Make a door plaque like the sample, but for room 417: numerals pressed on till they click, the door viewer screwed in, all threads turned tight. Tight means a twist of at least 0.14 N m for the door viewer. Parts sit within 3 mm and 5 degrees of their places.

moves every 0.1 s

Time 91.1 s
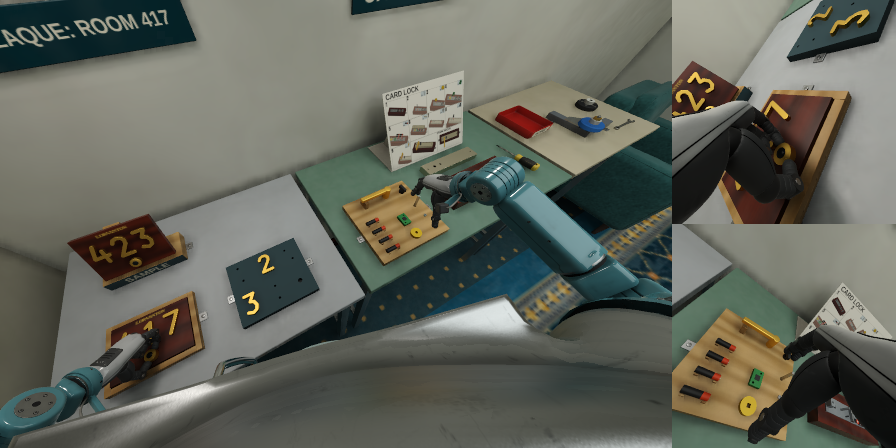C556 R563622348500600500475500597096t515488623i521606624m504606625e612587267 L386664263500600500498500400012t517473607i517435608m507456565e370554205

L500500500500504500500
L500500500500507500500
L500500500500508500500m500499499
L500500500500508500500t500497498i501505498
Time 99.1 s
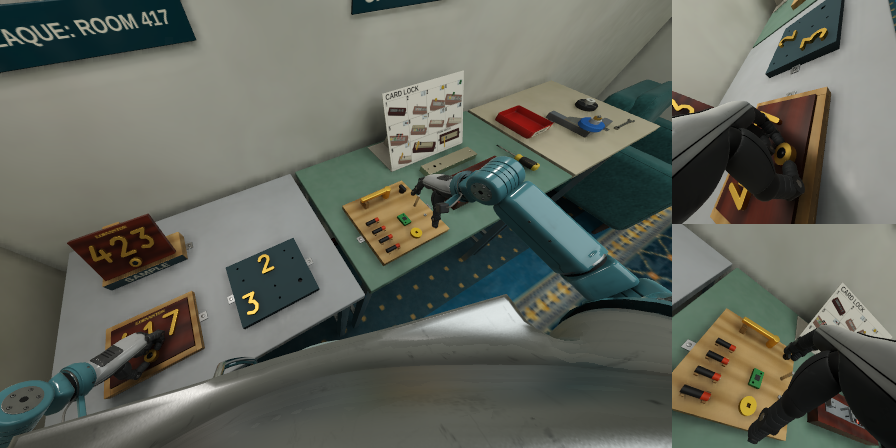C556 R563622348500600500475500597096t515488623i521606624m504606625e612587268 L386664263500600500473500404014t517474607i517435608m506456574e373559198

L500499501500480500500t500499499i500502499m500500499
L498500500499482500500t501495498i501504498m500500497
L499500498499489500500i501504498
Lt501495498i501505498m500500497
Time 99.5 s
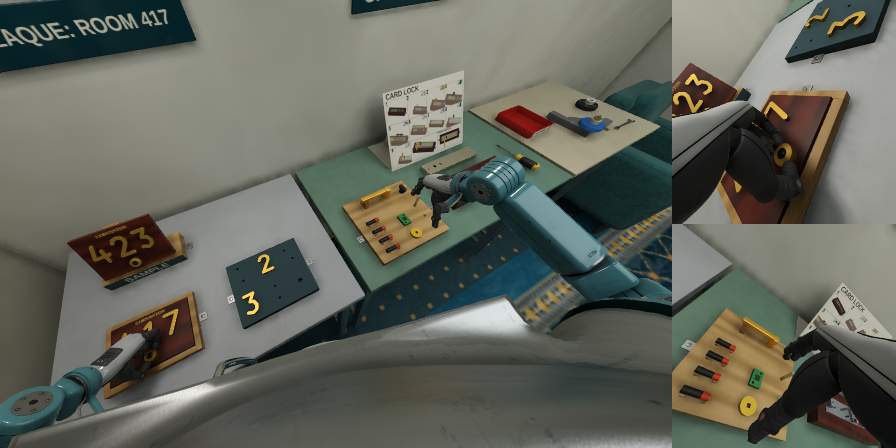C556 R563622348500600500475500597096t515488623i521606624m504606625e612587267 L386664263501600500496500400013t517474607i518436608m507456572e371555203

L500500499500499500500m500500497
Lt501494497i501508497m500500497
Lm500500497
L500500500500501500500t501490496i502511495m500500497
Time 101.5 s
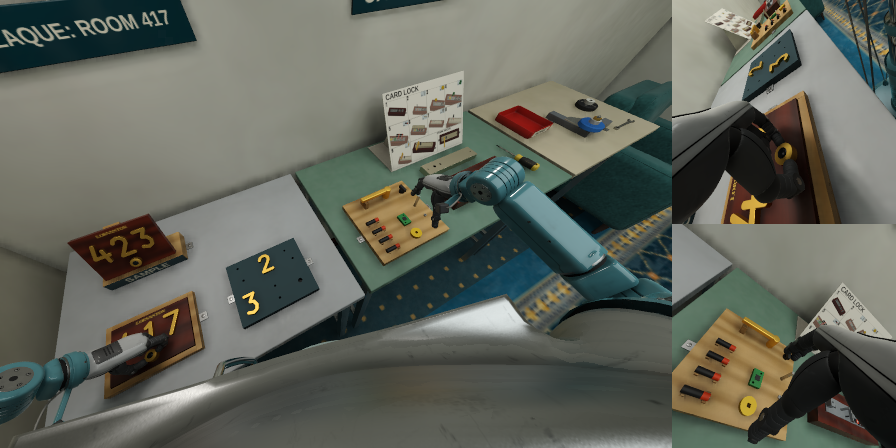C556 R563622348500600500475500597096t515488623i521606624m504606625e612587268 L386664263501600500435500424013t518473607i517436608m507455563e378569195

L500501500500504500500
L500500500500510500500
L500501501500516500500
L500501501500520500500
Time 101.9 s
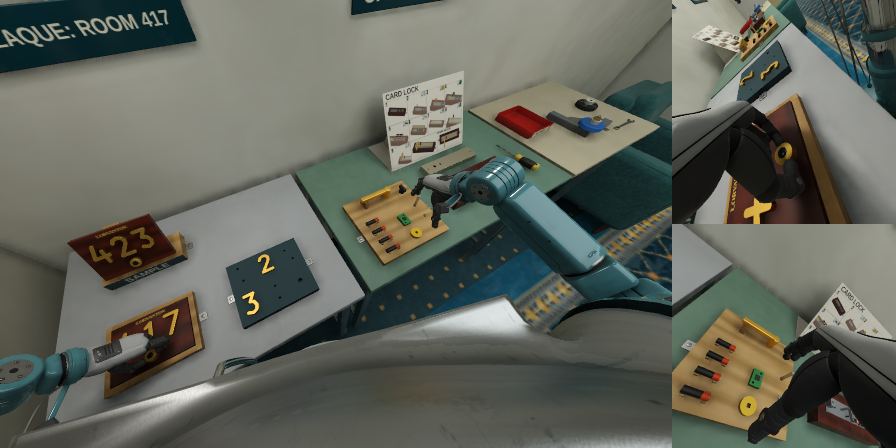C556 R563622348500600500475500597096t515488623i521606624m504606625e612587268 L386664263501600500425500433013t518473607i517436608m507455563e378570197

L501500501500521500500
L501501500500521500500
L501501500500521500500
L501500500500521500500
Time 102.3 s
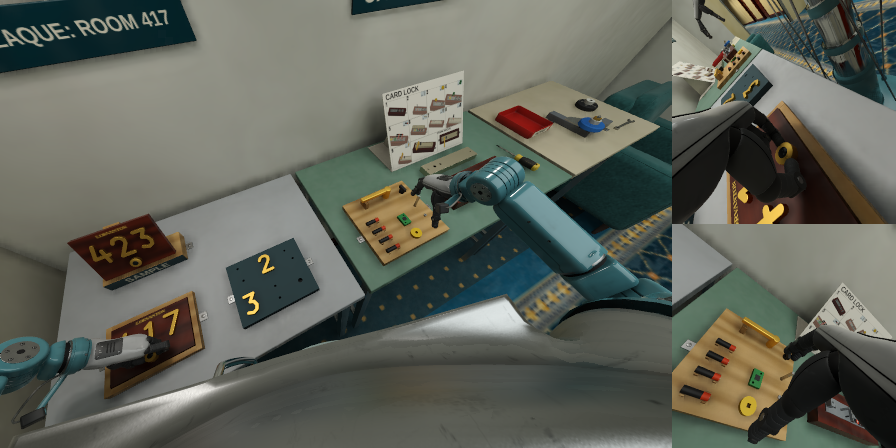C556 R563622348500600500475500597096t515488623i521606624m504606625e612587267 L386664263500600500409500458013t520473607i517436608m507455563e379574202

L501500500500521500500
L501501500500521500500
L501500500500520500500
L501500500500513500500t495487494i503515492
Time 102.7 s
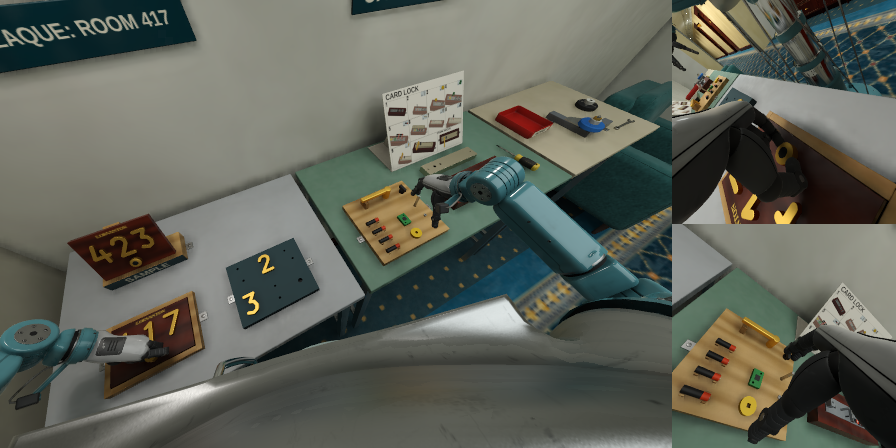C556 R563622348500600500475500597096t515488623i521606624m504606625e612587267 L386664263500600500401500488013t522473607i517436608m507455563e379577208

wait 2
Lt496490496i502511495
L500499500t499497499i501504499
L500497500t500501500i500499500
L500494500t500502500
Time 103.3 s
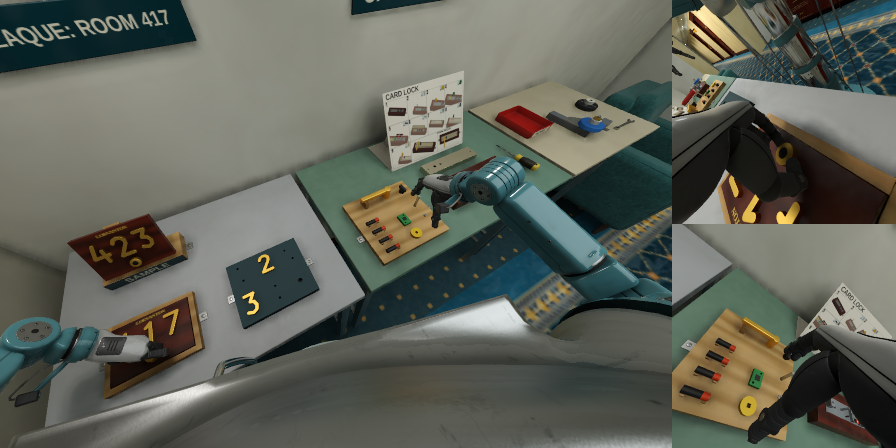C556 R563622348500600500475500597096t515488623i521606624m504606625e612587267 L386664263500600500401500490013t522474608i517435609m507455563e379577208

L500485500500499500500t500502499i500498499
L501476499500496500500t500500499i500500499
L504465496500494500500t497503500i499495500m500501504e484464487
L506457494500492500500t496508501i499490500m500500506e481450486
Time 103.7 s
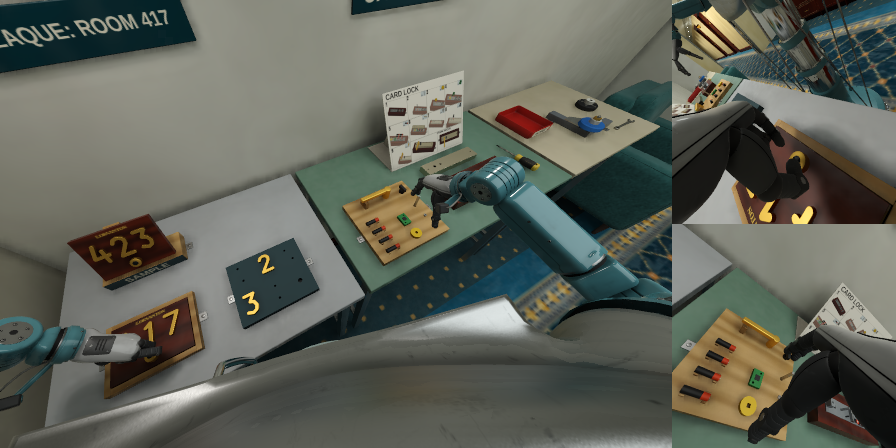C556 R563622348500600500475500597096t515488623i521606624m504606625e612587267 L387654262500600500401500485016t521476607i517433608m507455564e375568205

L508458493500492500500t495513505i498486503m500500506
L510463493500493499500t496514511i498484511m500500506
L511467493500494498500t497513515i499489515m500501505
Re500500500 L509471495500495499500t499507510i500495510e490430528
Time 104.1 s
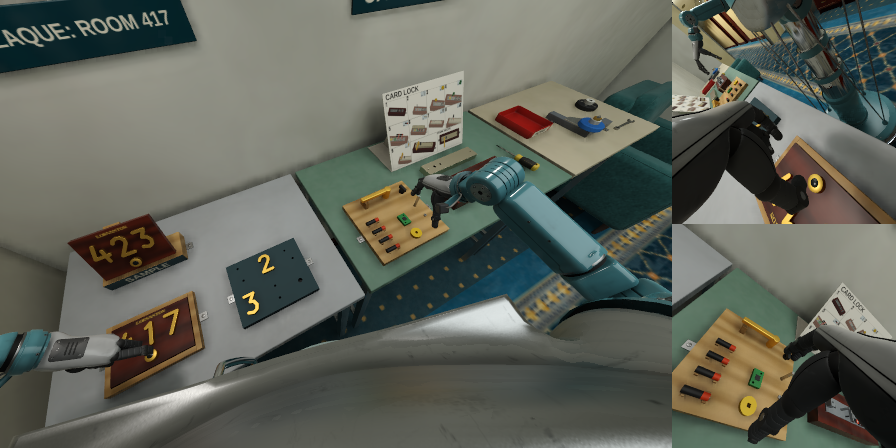C556 R563622348500600500475500597096t515488623i521606624m504606625e612587268 L391638259501600500403501475042t516492618i515414619m507456572e368542206

L506476496500495500500i501497505m500500502e498447522
L502485497t500500501e501471508
Lt500501501i500498501
L499500499
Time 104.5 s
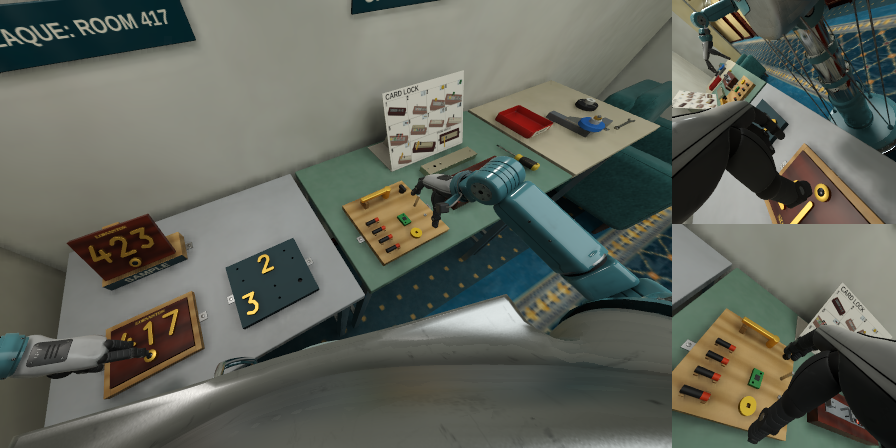C556 R563622348500600500475500597096t515488623i521606624m504606625e612587268 L392631258500600500404500470046t516495623i515411624m507456574e367527212

hold
hold
hold
hold
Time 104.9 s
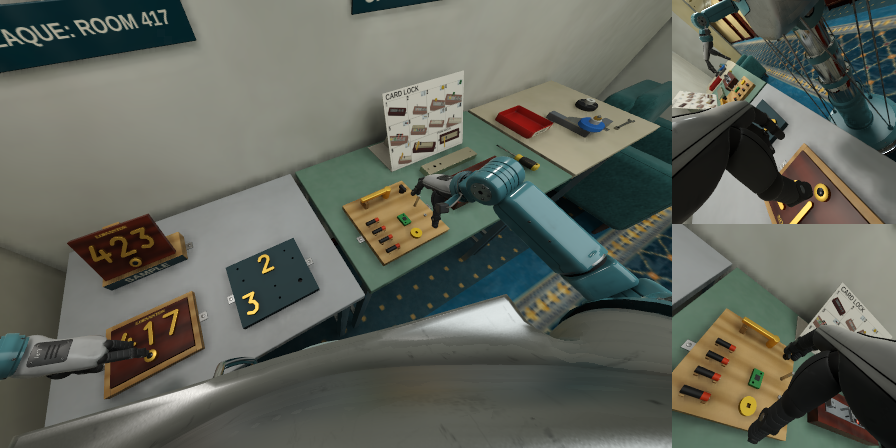C556 R563622348500600500475500597096t515488623i521606624m504606625e612587267 L392632258501600500404501471047t516496624i515411624m507456574e367528211

hold
hold
hold
hold
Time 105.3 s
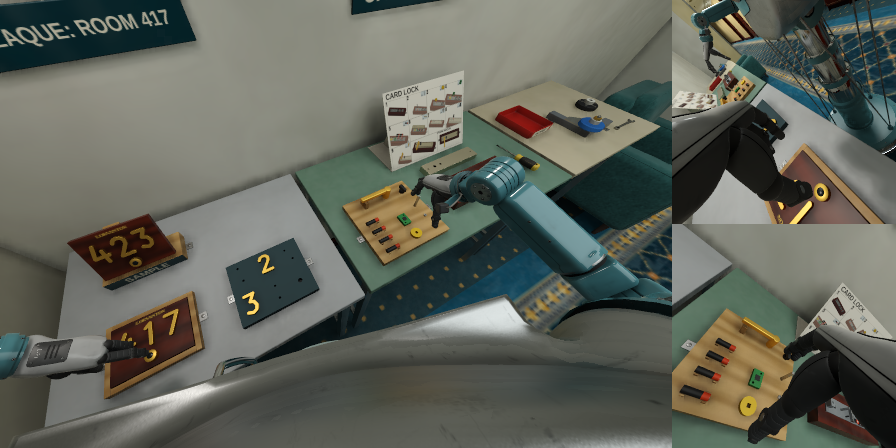C556 R563622348500600500475500597096t515488623i521606624m504606625e612587267 L392632258501600500404501471047t516496624i515411624m507456574e367528211

hold
hold
hold
hold
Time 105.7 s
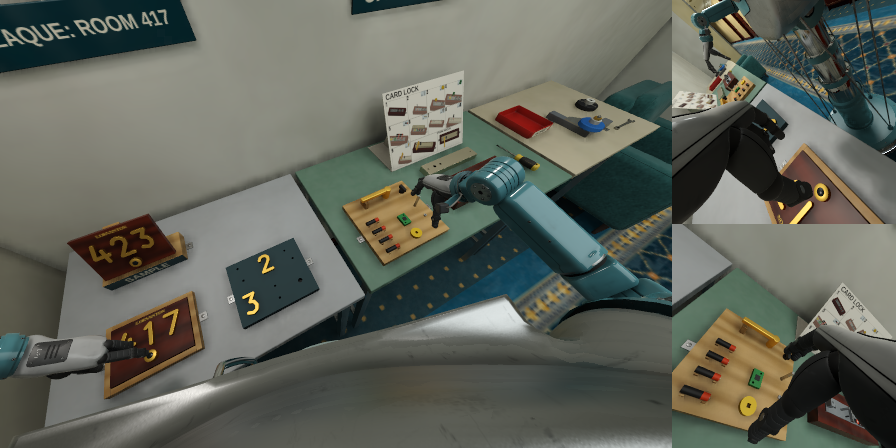C556 R563622348500600500475500597096t515488623i521606624m504606625e612587267 L392632258501600500404501471047t516496624i515411624m507456574e367528211

done
